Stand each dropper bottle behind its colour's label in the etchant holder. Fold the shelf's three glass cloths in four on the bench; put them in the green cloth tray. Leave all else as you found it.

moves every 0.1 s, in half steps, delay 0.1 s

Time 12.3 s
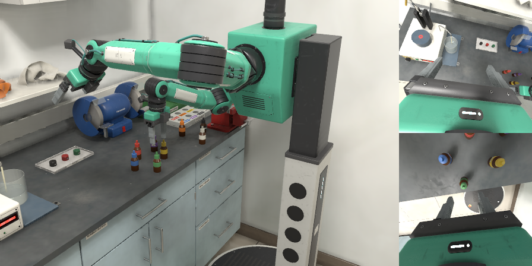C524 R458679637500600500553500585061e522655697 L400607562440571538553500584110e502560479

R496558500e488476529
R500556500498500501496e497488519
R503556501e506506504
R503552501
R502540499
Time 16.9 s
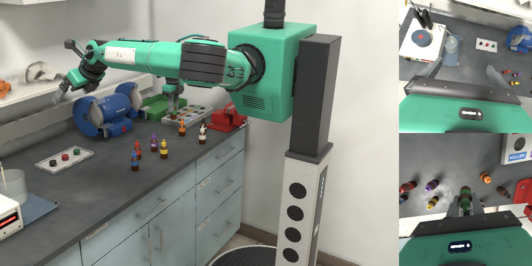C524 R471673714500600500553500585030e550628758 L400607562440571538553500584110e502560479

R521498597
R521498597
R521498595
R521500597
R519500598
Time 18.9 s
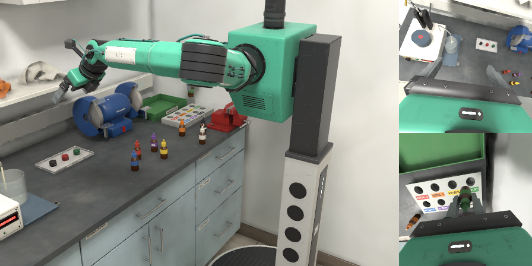C524 R489679813500600500553500585030e573616772 L400607562440571538553500585110e502560479

R504548509
R503542501
R502528499
R501514497
hold
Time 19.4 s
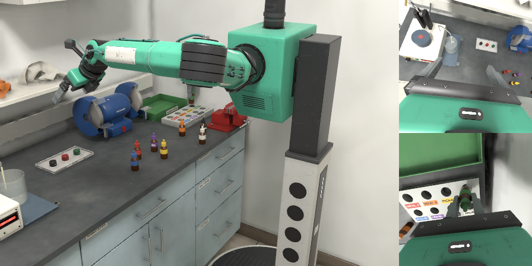C524 R490690816500600500553500585030e570620770 L400607562440571538553500585110e502560479

hold
hold
R504502500
R505506502
R506512504
R505516502
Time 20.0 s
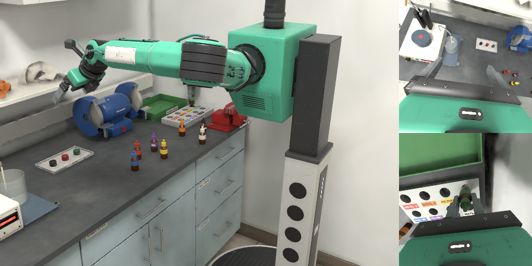C524 R490691816500600500553500585030e570621769 L400607562440571538553500585110e502560479

R504520500
R504522500
R504524499
R502522499
R502518499
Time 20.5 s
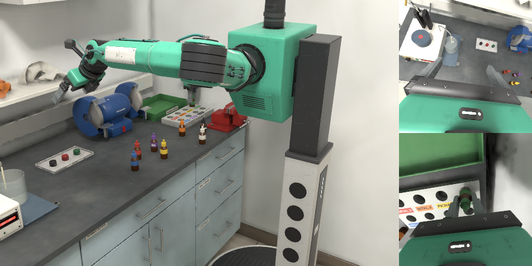C524 R491698817500600500553500585030e568624768 L400607562440571538553500584110e502560479

R502512499
hold
hold
hold
R502502499500500500520
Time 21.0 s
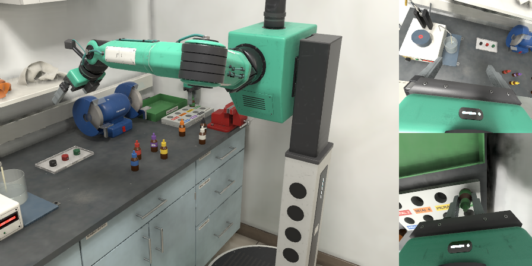C524 R491700817500600500553500585030e567625767 L400607562440571538553500584110e502560479

R502498499
R502496499
hold
hold
hold
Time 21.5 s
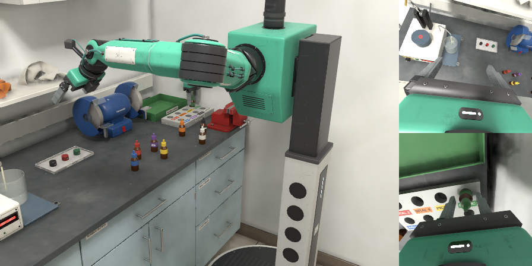C524 R491699817500600500553500585050e568625767 L400607562440571538553500585110e502560479

hold
hold
R502480499
R502460499
R502440499
R503430497e512468515
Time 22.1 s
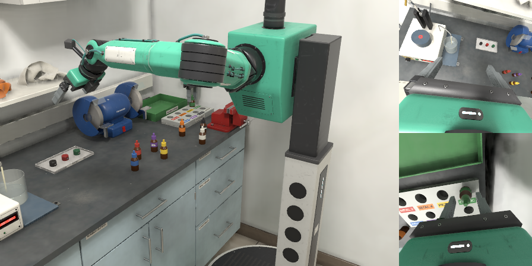C524 R491694817500600501553499585050e569623768 L400607562440571538553500584110e502560479

R502428495
R499436486
R490454459
R482474434498498501503
R480486418
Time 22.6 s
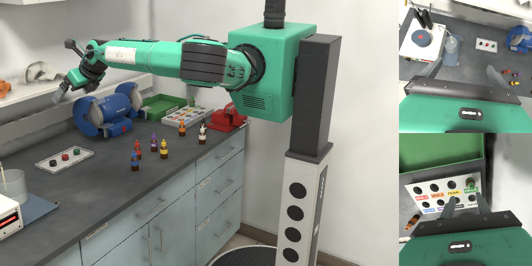C524 R489678810500600501553500585051e574617772 L400607562440571538553500584110e502560479

R476492408
R476494406e495504498
R476496406
R476496406
R475496404500500500503
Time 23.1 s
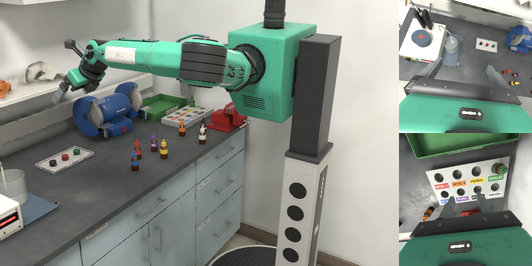C524 R482676785500600500553500585053e575618772 L400607562440571538553500585110e502560479

R476494406
R478496407
R480496407
R480496407
R482496406e464510486
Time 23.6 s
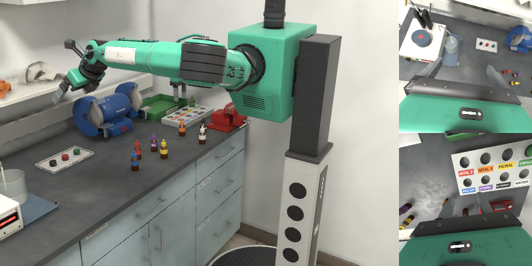C524 R475675758500600501553499585056e569623769 L400607562440571538553500585110e502560479

R484498405498500501503e464510484
R485496407e462514481
R486498406e459516478
R488498406e455516475
R488498406e455516473
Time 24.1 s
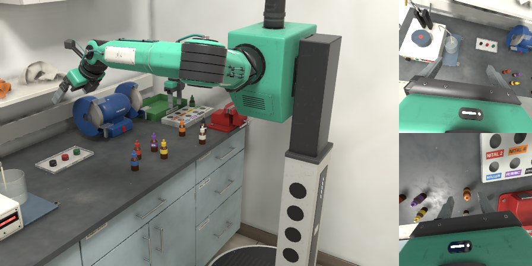C524 R470675732500600500553500585059e559626764 L400607562440571538553500585110e502560479

R488498404
R490500405
R490498405
R490498405
R490498405
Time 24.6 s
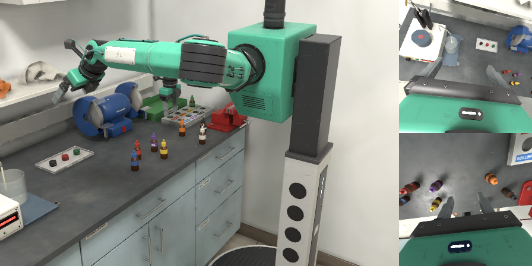C524 R466675705500600500553500585059e547631755 L400607562440571538553500585110e502560479

R490498405
R490498405e447508452
R491498407
R489498407
R491502411
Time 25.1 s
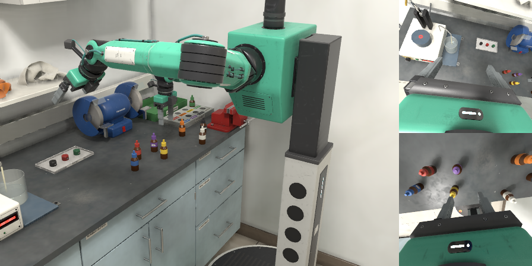C524 R463675678500600500553500585059e532635742 L400607562440571538553500585110e502560479

R495520438
R499536466
R501538487
R503528497
R503514501
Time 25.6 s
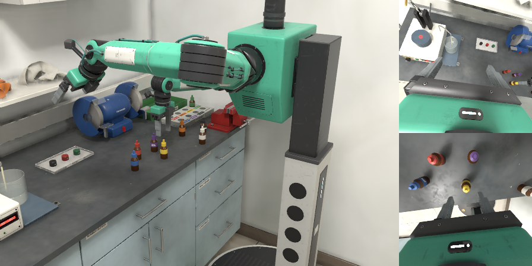C524 R462683666500600501553500585059e527639732 L400607562440571538553500584110e502560479

hold
hold
hold
R501510504
R501524504
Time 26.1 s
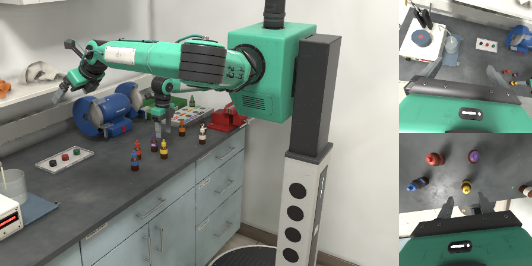C524 R461684666499600500553500585059e527640731 L400607562440571538553500585110e502560479

R501538504
R501548504500500500495e507512495
R501552502e506514493
R502550499e507516491
R504540499
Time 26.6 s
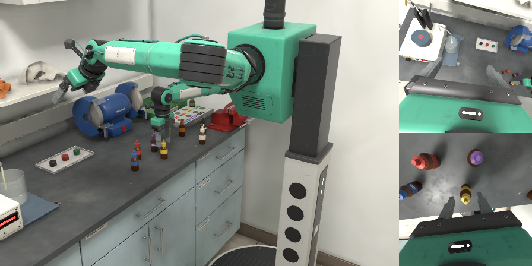C524 R461697667500600500553500585054e529644730 L400607562440571538553500584110e502560479

R503526501
R503514501
R503504501500500500497
R503498501
hold
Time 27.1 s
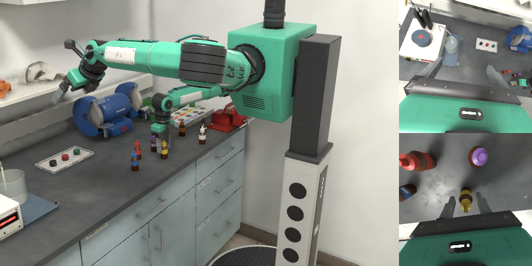C524 R461702667500600500553500585051e531646729 L400607562440571538553500584110e502560479

hold
hold
R503498501500500500472
hold
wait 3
R502498499498500501490
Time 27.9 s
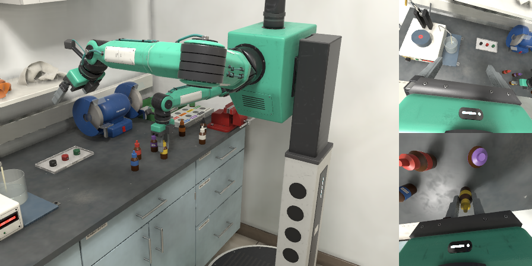C524 R461702667500600500553500585031e530646729 L400607562440571538553500584110e502560479

hold
hold
R503478501
R503456501
R503434501
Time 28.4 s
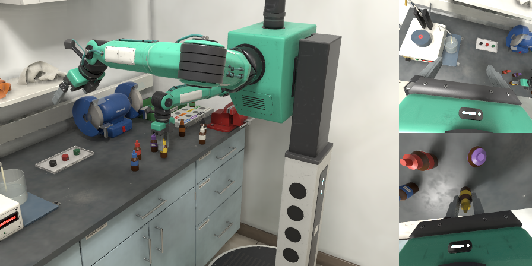C524 R461699667500600500553500585030e530646730 L400607562440571538553500584110e502560479

R503418501
R503412501
R503416503e478464509
R504428516e485464517
R506444532e495454532
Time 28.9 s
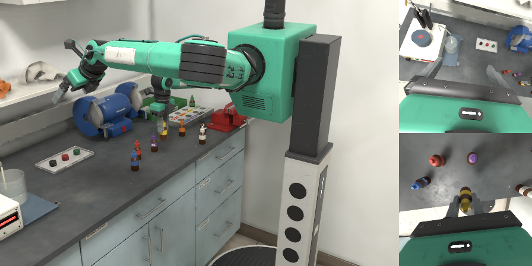C524 R461677668500600500553501585030e527638733 L400607562440571538553500584110e502560479

R510466558e511450549
R512484584e531466557
R514496594e542484552
R514498594
R514498594502500499500
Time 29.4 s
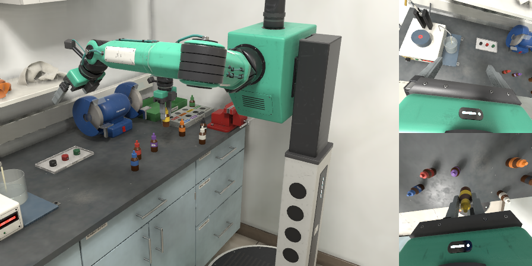C524 R463671687500600499553501585030e533629746 L400607562440571538554500584110e502560479

R512498596
R512498596
R514500595
R514500595
R514498594e542480531
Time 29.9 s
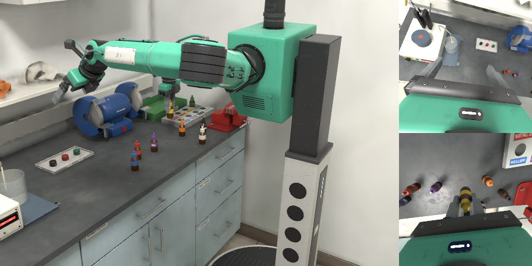C524 R466671714500600500553500585030e546626758 L400607562440571538553500584110e502560479

R514498594e540476529
R514498595
R516498595
R516498595
R517500592
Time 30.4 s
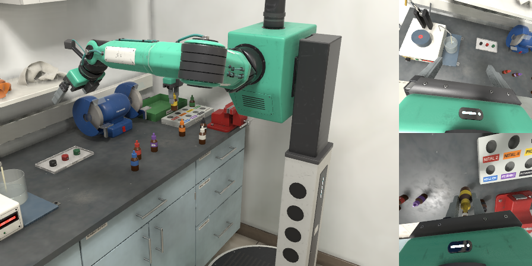C524 R470671741500600500553500585030e558621766 L400607562440571538553500584110e502560479

R517498590
R518498588
R519500587
R519500587
R519500587
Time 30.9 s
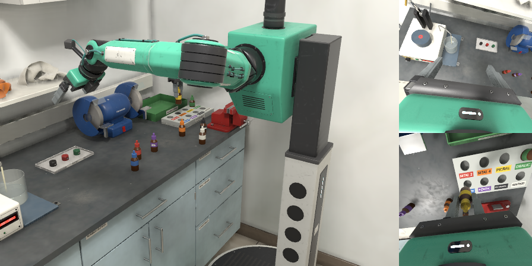C524 R474672766500600500553500585030e566618769 L400607562440571538553500584110e502560479

R519500587
R521500586
R521500586
R521502586
R518508577
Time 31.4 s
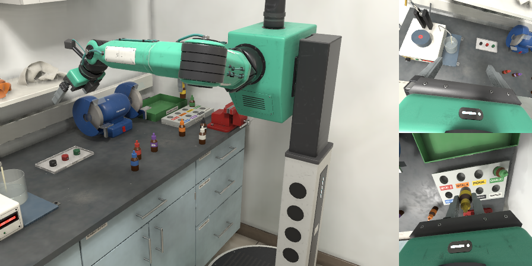C524 R479672790500600499553500585030e570616771 L400607562440571538553500584110e502560479

R516518562
R511532539
R507544517
R503552503
R502554499
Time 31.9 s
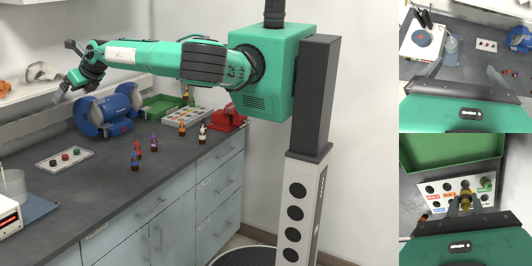C524 R482681802500600500553500585030e569618770 L400607562440571538553500584110e502560479

R501544497
R502528499
R502512499
hold
hold
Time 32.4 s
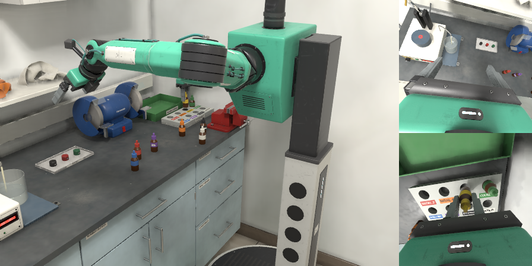C524 R481690802500600500553500585030e567622768 L400607562440571538553500584110e502560479

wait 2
R502502499
R500506500
R500512500
R500516500
R503520501
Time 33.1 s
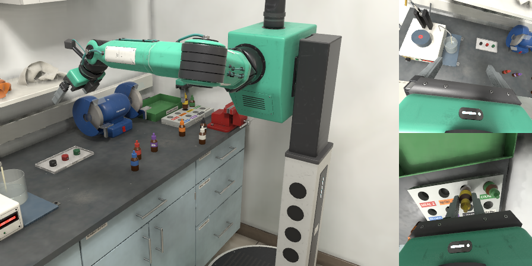C524 R481692802500600500553500585030e567623768 L400607562440571538553500585110e502560479

R503520501
R502520499
R502520499e491504495
R504518499e492502497
R502510499
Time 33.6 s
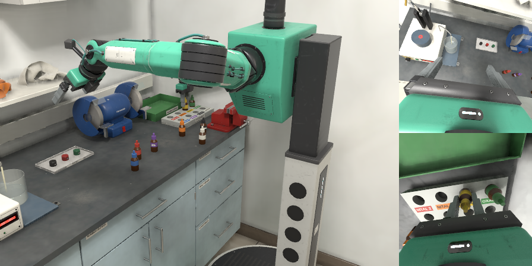C524 R481699802500600500553500585030e565625767 L400607562440571538553500584110e502560479

R502504499
hold
hold
R502498499500500500520
hold
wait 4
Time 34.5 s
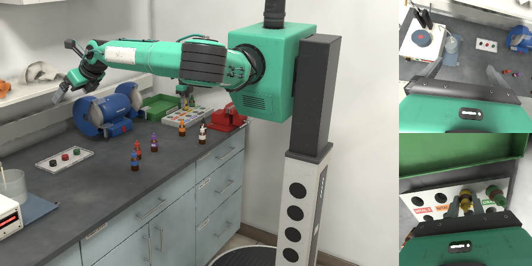C524 R481700802500600500553500585036e565625766 L400607562440571538553500585110e502560479

hold
hold
R504480499
R504460500
R503442501
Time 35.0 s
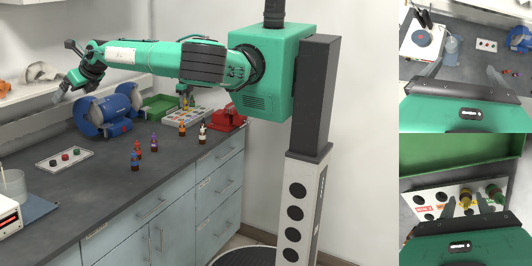C524 R481697802500600500553500585050e565624767 L400607562440571538553500584110e502560479

R502432499
R501430497
R501436487
R500452463
R502470439500500500503e516492507
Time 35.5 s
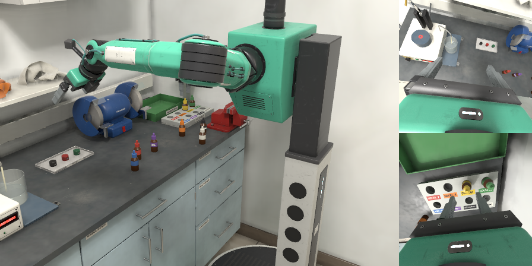C524 R481680800500600500553500585050e569618770 L400607562440571538553500584110e502560479

R501484420e515498505
R499492412e511506500
R497496406e505512496
R497496406e500512496
R499496406e496512495
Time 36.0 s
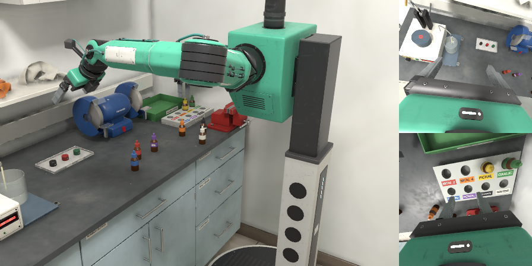C524 R480676777500600501553499585053e573619771 L400607562440571538553500585110e502560479

R499496406498500501503e491512495
R499496406e486512493
R500496408
R500496408
R500496408499500498503
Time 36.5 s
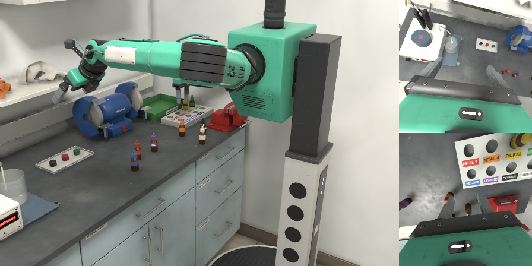C524 R479676751500600501553500585056e571622769 L400607562440571538553500585110e502560479

R498498408
R499502416
R501518442498500501500
R501534470
R502536488
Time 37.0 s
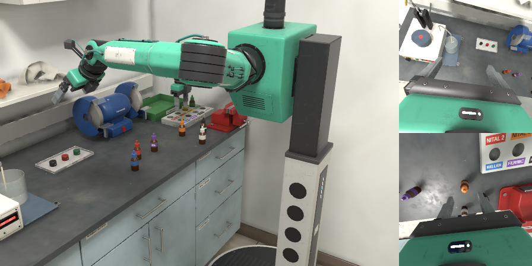C524 R478678730500600500553500585059e565627765 L400607562440571538553500584110e502560479

R503530497e499506496
hold
R503502501
hold
hold
R503510501
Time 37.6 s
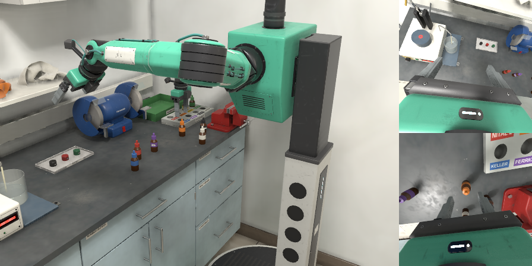C524 R479684729500600500553500585059e565629764 L400607562440571538553500584110e502560479

R503524501500500500497
R503538501
R502548499501500502497
R502554499
R503552501
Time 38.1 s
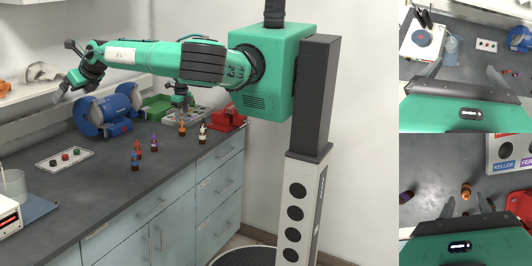C524 R479692729500600500553500585053e565632763 L400607562440571538553500585110e502560479

R503540501
R503526501
R504514500
hold
hold
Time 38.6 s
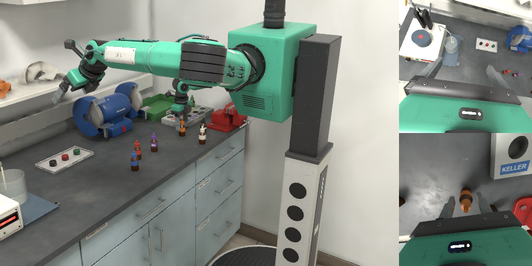C524 R479702729500600500553500585053e566637761 L400607562440571538553500584110e502560479

hold
R502498499500500500470
hold
R503498501
hold
hold
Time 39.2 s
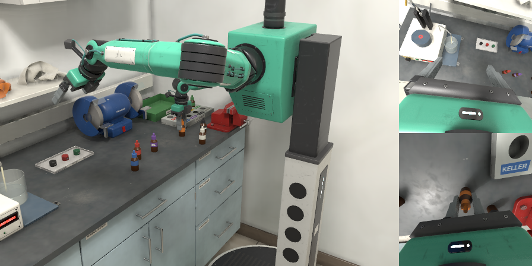C524 R479702729500600500553500585031e566637761 L400607562440571538553500585110e502560479

hold
R502478499500500500490
R502456499
R503434501
R503422501e494466517
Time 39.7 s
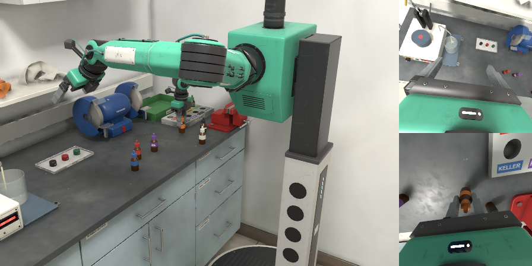C524 R479696729500600500553500585030e566635762 L400607562440571538553500584110e502560479

R503416501
R503418503
R501428513
R500442528
R497466553
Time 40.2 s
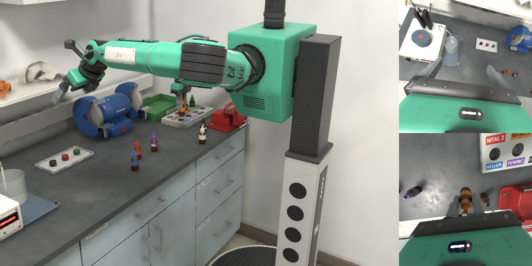C524 R478675731500600500553500585030e564626766 L400607562440571538553500585110e502560479

R494486571
R492496583
R493498587
R493500587
R493500585
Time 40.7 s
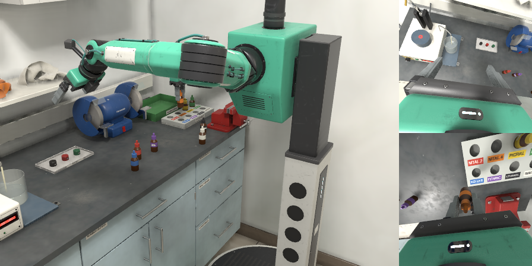C524 R476672752500600500553500585030e567622769 L400607562440571538553500584110e502560479

R492500587e498482505
R492500587
R492500587
R493502585
R495508573
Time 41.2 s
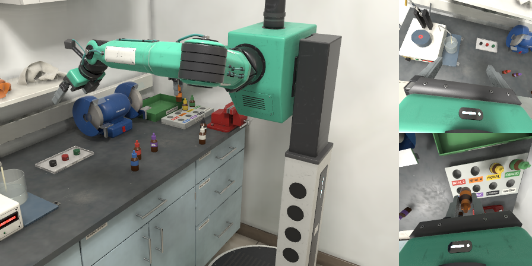C524 R473673776500600500553500585030e566618770 L400607562440571538553500585110e502560479

R495518558
R497532536
R500544515
R503552503
R502552499
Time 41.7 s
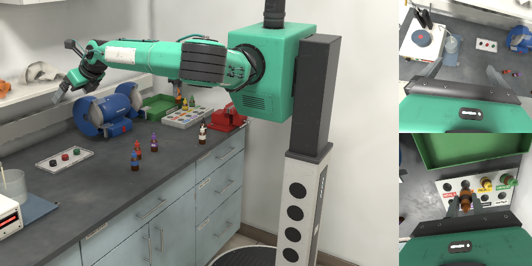C524 R472681787500600500553500585030e563619768 L400607562440571538553500585110e502560479

R502544499
R502528499
R504512499
R504502499
hold
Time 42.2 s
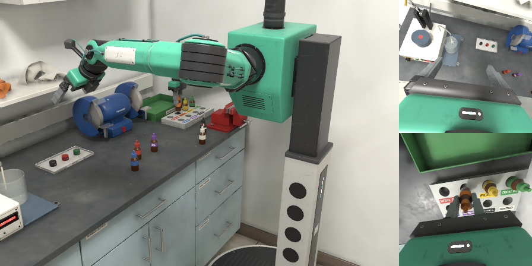C524 R472690787500600500553500585030e562624766 L400607562440571538553500584110e502560479

hold
R500502500
R498506501
R499512503
R501516502
R503520501e492502497
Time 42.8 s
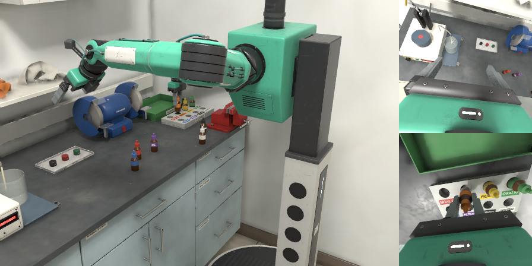C524 R471692788500600500553500585030e561625765 L400607562440571538553500585110e502560479

R502520499
R503520501
R503520501
R502516499
R502512499
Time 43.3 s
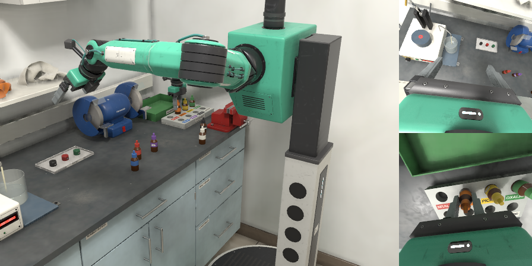C524 R471698788500600500553500585030e560626764 L400607562440571538553500584110e502560479

hold
hold
hold
R502498499500500500520
hold
hold
